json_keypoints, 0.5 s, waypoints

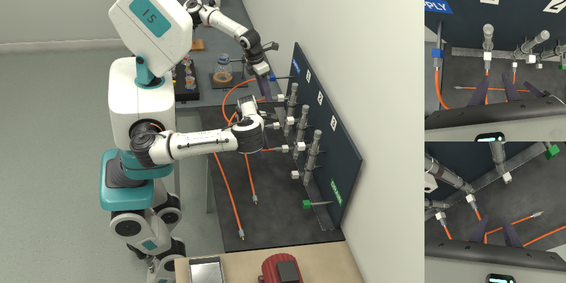R 488 -27 128, 32 4 -95, -55 -80 -22, 40. L 530 159 261, 32 -9 -94, 17 -97 15, 40. Base. Camera 82 -1235 1300, 12 73 -67, 99 -14 3
{"right": {"points": [448.7, -31.6, 241.2, 504.1, -2.9, 134.4, 471.1, -50.6, 121.1]}, "left": {"points": [492.2, 170.3, 374.7, 535.4, 129.9, 266.1, 525.5, 187.9, 256.9]}, "base": [0.0, 0.0, 0.000]}

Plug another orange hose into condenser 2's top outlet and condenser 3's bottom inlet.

{"right": {"points": [417.7, -64.6, 234.3, 466.3, -77.5, 121.4, 411.5, -100.4, 116.2]}, "left": {"points": [465.4, 124.3, 364.3, 513.5, 95.1, 254.2, 491.8, 150.1, 246.3]}, "base": [-0.2, -0.1, 0.000]}
